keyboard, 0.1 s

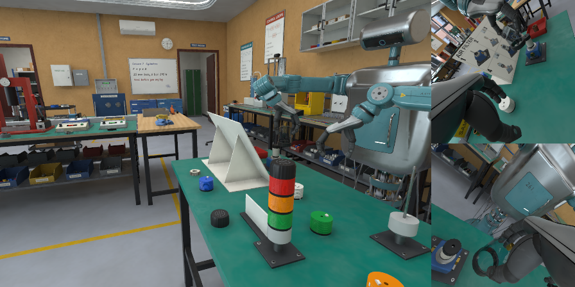R 298 199 978, -1 100 -1, 100 1 6, 50, tips 15 15 124, 24 80 125, 6 79 125. L 408 235 759, 0 100 0, 89 0 -46, 60, tips 15 -9 124, 21 -84 125, 4 -84 125. Base. Camera 398, 0 25 97, 100 2 0

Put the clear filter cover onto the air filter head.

R> a4 f6 w20 q9 x15
